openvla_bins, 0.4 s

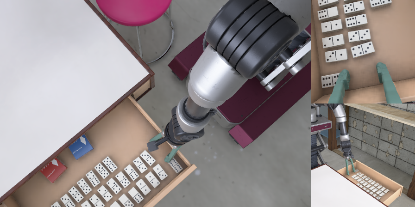R 18 142 1028, -22 37 90, -65 -74 15, 54. Camera 1674, 0 -18 -98

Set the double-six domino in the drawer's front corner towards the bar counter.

126 117 88 116 113 130 144
